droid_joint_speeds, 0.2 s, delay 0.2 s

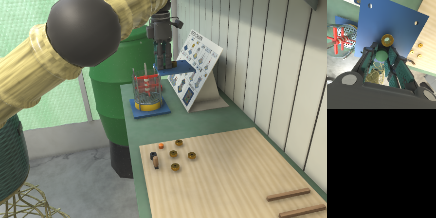R joints 125 29 74 94 -60 -90 67, 726 -40 259, 0 0 -100, -10 -99 0, 27. Torso joints 527. Base. Camera 445 -900 555, 26 84 -47, 94 -33 -6

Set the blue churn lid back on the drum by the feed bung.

[0.01, -0.35, 0.09, -0.03, 0.09, 0.09, 0.30, 1.00, 0.001, 0.000, 0.000, 0.00]
